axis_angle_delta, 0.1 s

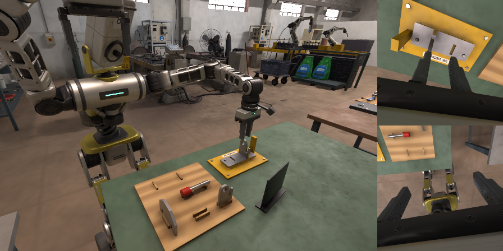R 391 -98 491, 0 0 -100, 0 -100 0, 110. L 491 400 143, 1 0 -100, -1 -100 0, 31. Base. Camera 891 -241 534, -70 57 -44, 63 78 2

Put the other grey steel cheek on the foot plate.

right position: 0.0 0.0 0.0
left position: 1.5 -3.0 -0.1; rotation: 0.00 0.00 1.00 9.1; gripper: 3.3
base: 0.0 0.0 0.0
